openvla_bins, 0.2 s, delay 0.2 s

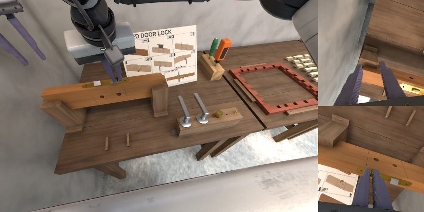R -140 -96 395, -14 29 95, -92 31 -23, 8. L -416 -158 394, 0 60 80, 80 -48 36, 38. Base. Head -10 53. Camera 519, 0 -60 -80

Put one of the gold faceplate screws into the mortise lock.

96 125 128 128 112 107 0 128 128 128 128 128 128 77 128 128 128 128 128
